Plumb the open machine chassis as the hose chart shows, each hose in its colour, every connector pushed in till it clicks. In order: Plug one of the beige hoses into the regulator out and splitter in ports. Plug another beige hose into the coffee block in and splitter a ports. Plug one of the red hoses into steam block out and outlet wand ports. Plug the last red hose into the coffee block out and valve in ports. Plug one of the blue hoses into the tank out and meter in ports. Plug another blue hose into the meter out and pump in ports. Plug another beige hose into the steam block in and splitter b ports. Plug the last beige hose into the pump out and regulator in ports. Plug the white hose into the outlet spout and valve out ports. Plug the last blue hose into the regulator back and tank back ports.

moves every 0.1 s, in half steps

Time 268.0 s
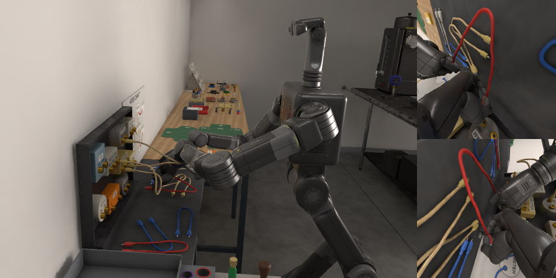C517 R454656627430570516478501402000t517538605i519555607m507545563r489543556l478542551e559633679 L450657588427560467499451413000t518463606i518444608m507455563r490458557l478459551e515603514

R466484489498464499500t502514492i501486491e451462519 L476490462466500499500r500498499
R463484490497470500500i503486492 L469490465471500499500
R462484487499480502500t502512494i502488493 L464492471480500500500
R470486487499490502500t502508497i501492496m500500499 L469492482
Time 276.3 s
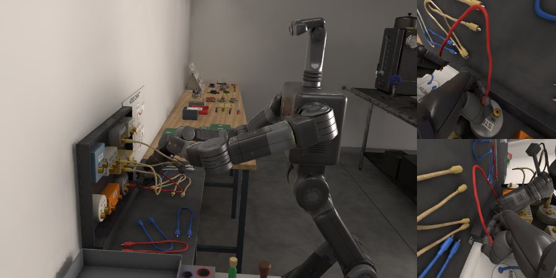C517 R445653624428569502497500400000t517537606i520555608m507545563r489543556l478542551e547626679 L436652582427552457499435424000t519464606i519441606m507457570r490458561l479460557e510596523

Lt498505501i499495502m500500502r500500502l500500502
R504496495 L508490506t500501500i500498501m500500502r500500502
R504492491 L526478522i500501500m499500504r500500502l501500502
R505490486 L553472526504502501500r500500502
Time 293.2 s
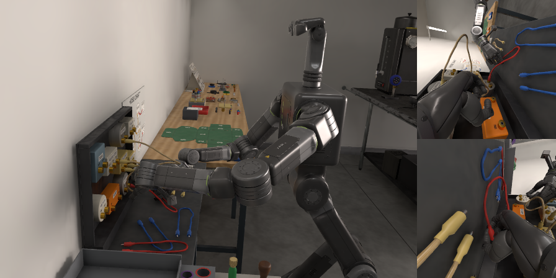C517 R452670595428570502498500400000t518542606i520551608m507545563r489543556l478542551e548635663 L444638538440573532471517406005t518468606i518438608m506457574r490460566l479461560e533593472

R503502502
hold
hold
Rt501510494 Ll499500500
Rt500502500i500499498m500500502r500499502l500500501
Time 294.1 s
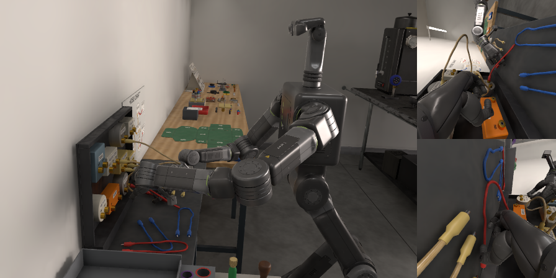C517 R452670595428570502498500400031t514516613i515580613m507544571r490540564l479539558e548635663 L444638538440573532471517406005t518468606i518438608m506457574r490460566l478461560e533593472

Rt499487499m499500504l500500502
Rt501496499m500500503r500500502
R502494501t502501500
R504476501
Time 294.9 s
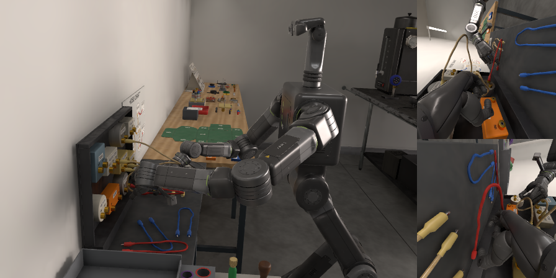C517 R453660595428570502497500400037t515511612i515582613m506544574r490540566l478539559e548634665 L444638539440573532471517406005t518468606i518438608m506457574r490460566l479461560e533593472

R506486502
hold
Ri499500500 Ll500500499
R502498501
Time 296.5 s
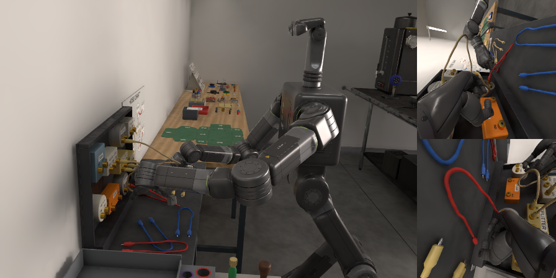C517 R446660598435570531457499410010t518528606i518564607m506544574r490540567l479539559e547637653 L444638538440573532471517406005t518468606i518438608m506457574r490460566l479461560e533593472

R488496506500510500500t500501500i500500501m499500500r500500499e486492495
Rt500503499i500497499m500500499
Rt500499501i499502501m500500501r500500501
R502498501
R502498501
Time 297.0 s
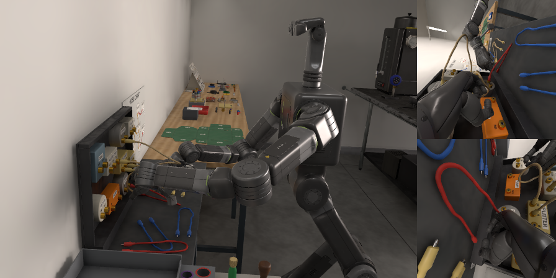C517 R445660599436570533454500411009t517530606i518564608m506543574r490540566l479539559e545636653 L444638538440573532471517406005t518468606i518438608m506457574r490460566l479461560e533593472

R499500502i500501500
R488514509
R478532513502500501500
R479542515
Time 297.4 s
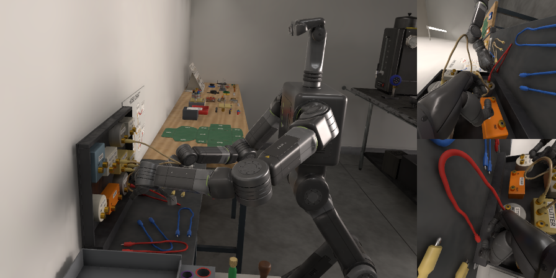C517 R442663600436569533454500411010t517529606i518565608m506543574r490540566l479539559e545635652 L444638538440573532471517406005t518468606i518438608m506457574r490460566l479461560e533593472

R487540508
R496534505500502500500 Ll500500501
R500526503
R500518503
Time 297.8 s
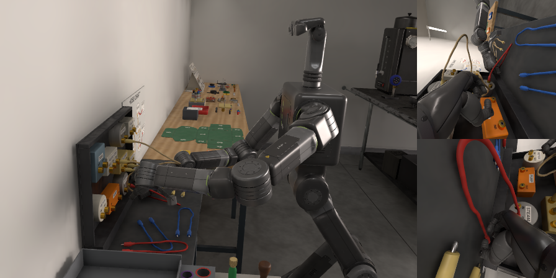C517 R440671601436569534453500412010t517529606i518565607m506543574r490540566l479539559e545636651 L444638538440573532471517406005t518468606i518438608m506457574r490460566l479461560e533593472

R500512503
R503510502
hold
Ri500501501
hold
Rt502500501 Ll500500499
Rt501504501i500496501
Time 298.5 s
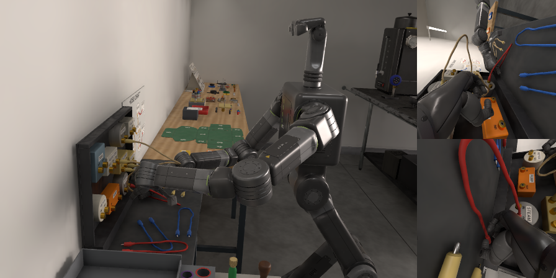C517 R440671601436569534453500412009t517530606i518564607m506543574r490540566l479539559e545636650 L444638538440573532471517406005t518468606i518438608m506457574r490460566l479461560e533593472

hold
Rt501504500
Rt501503500i501495500
hold
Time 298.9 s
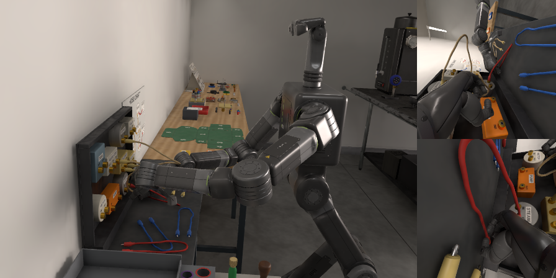C517 R440671600436569533454499411004t517534606i518562608m506543574r490540566l479539559e545636650 L444638538440573532471517406005t518468606i518438608m506457574r490460566l479461559e533593472

Rt501502500i501495500
Rt501502500i501495500 Ll500499501
hold
Rt500502500i500495500
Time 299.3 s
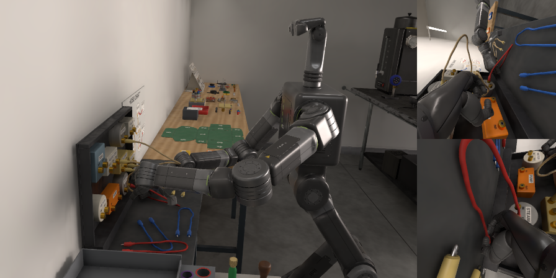C517 R440671600436569533454499411000t517536606i519558608m506543574r490540566l479539559e545636650 L444638538440573532471517406005t518468606i518438608m506457574r490460566l479461560e533593472

Rt500498500
Rt500500499i500498499 Ll501500500
Rt501507496i501492496m500500497r500500498l500500498
Rt502514493i503488493r500500497
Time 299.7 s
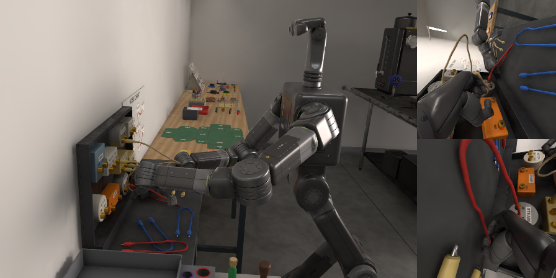C517 R440671600436569533453499411000t517536605i519556607m506543574r490540566l479540559e545636650 L444638538440573532471517406005t518468606i518438608m506457574r490460566l479460560e533593472

Rt502514492i503487492m500500497r500500497l501500497 Ll500501500
R505496506m500500497r500500497
R504474505501498498500m500500497r500500497l501501498
R500448503500490500500t502514492i503486492m500500497r500500497l500500498
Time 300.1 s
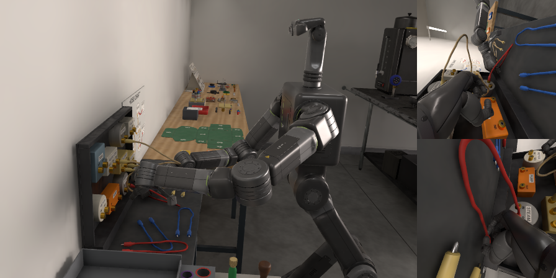C517 R440670601436570534454500411000t517537606i519556607m506544569r490540562l479540556e545636651 L444638539440573532471517406005t518468606i518438608m506457574r490460566l479461560e533593472

R502430501500480500500t502510495i502490495m500500497r500500497l500500498
R506432502500474500500t501506497i501493497m500500497r500500497l500500498
R504434501500470500500t501508496i501492496m500500497r500501497l500501498
R507440500500468500500t502510495i502490495m500500497l500501498
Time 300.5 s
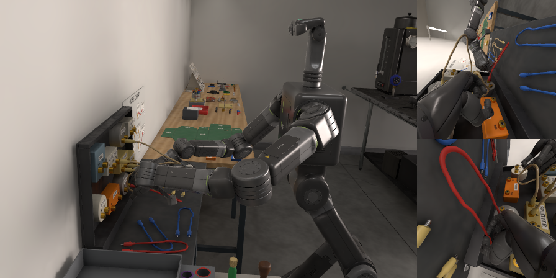C517 R440657600431569523469500405000t517536606i519555607m506544566r490540558l479540553e540630660 L444638539440573532471517406005t518468606i518438608m506457574r490460566l479461560e533593472

R510440500498468499500t501512494i502489494m500501498
R514442501498468499500t502513493i503488493m500501498r499501499l500501499 Ll500499500
R523440499498470499500t502511494i501489494m500501499l500501499
R518448499501476498500t502513493i501488493r500501499
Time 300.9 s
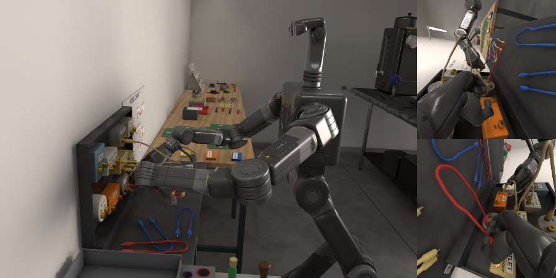C517 R443645599428569506491500400000t517537606i519555608m506545563r490541557l478542551e536622670 L444638538440573532471517406005t518468606i518438608m506457574r490460566l479461560e533593472

R501462498501486498500t502511494i502489494r500502499
R487476500500494500500i502490494
Rt501507497i500493496
Ri500493496
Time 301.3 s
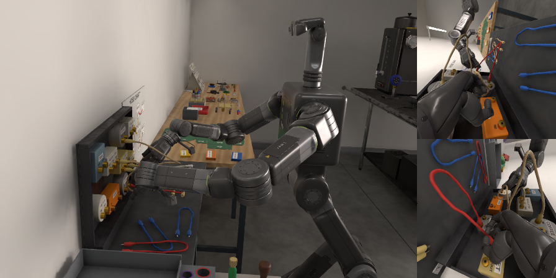C517 R442639599428570502498501400000t517537606i519555608m506545563r490543556l478542551e533618671 L444638538440573532471517406005t518468606i518438608m506457574r490460566l479461560e533593472

hold
hold
Ll500501500
hold
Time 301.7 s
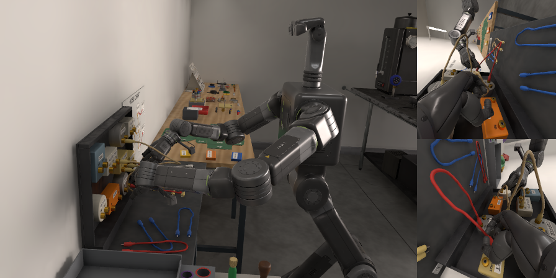C517 R442639599428570502498501400000t517537606i519555608m506545563r490543556l478542551e533618671 L444638538440573532471517406005t518468606i518438608m506457574r490460566l479461560e533593472

R502502501
R500512500
R497520498
R493516500
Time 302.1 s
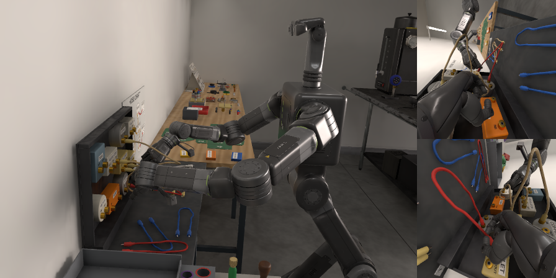C517 R441643598428570502498501400000t517537606i519555608m506545563r490543556l478542551e533619670 L444638538440573532471517406005t518468606i518438608m506457574r490460566l479462560e533593472

R492504501 Ll500499500
R492498501
R492496501
R493494502
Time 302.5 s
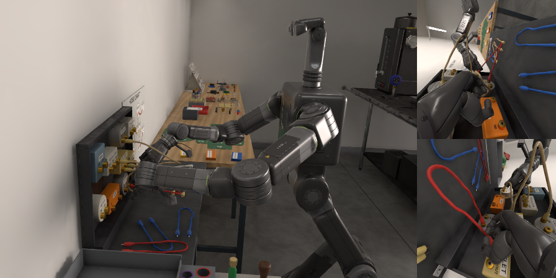C517 R439643598428570502498501400000t517537606i519555608m506545563r490543556l478542551e532618669 L444638538440573532471517406005t518468606i518438608m506457574r490460566l479461559e533593472

R495492504
R495490504t502508496i501492495
R494488505t501510495i501491495
R495484506t502511494i502489494
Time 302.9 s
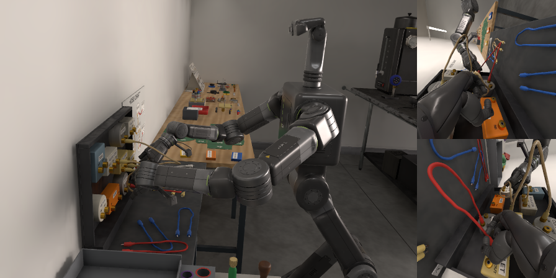C517 R439642599429570502498501400000t517537606i519555608m506545563r490543556l478542551e531618669 L444638538440573532471517406005t518468606i518438608m506457574r490460566l479461559e533593472

R494482508t502513493i503488493
R494484508t502514492i503487492
Rt502516491i503485491
hold
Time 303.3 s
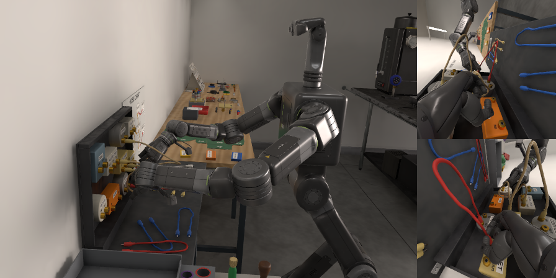C517 R439641599429570502498501400000t518537606i519555608m506545563r490543556l478542551e531617669 L444638538440573532471517406005t518468606i518438608m506457574r490460566l479461559e533593472

Ll501500501
hold
R495492504t502519488i503482487
R494490505499502504500t503520488i504481487
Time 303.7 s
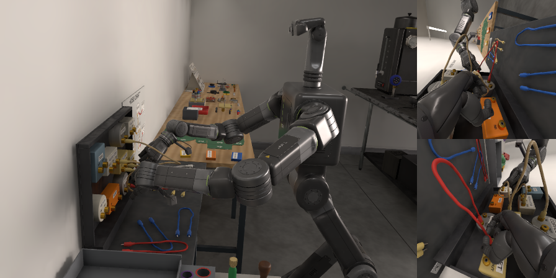C517 R439640599429570502498501400000t518537606i519555608m506545563r490543556l478542551e531617669 L444638538440573532471517406005t518468606i518438608m506457574r490460566l479461560e533593472

R488490506
R477490511 Ll500501500
R468490513
R461490516 Ll499500500
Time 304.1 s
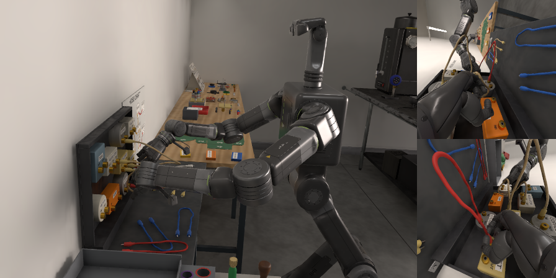C517 R436640599428570502498501400000t518538604i519554606m506545563r490543556l478542551e530616669 L445637538440573532471517406005t518468606i518438608m506457574r490460566l479462560e533593472

R466494515
hold
R482490511t502518492i504483491
R495490506
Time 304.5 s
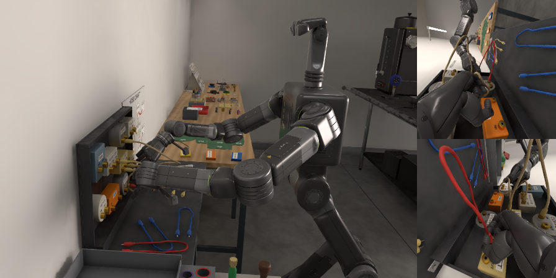C517 R436640600428569502498501400000t519539603i519554605m506545563r490543556l478542551e530616668 L445637538440573532471517406005t518468606i518438608m506457574r490460566l478461560e533593472

R499490504
Ll501500500
hold
hold
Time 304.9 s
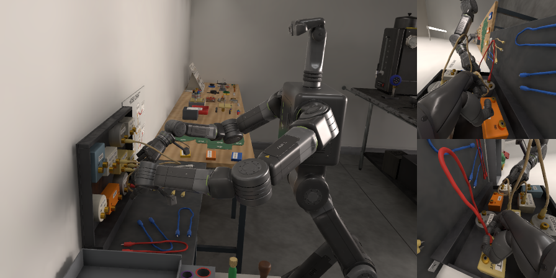C517 R436640600428569502497501400000t518539604i519554606m506545563r490543556l478542551e530617669 L444638539440573532471517406005t518468606i518438608m506457574r490460566l479461560e533593472

hold
Rt502518490i504483489
Rt501511495i502490494m500500502r500499502l500499501
Rt500498500i500503499m500499507r500498506l501498505
Rt499490502i498512501m500498509r500499506l500499505 Ll500499499
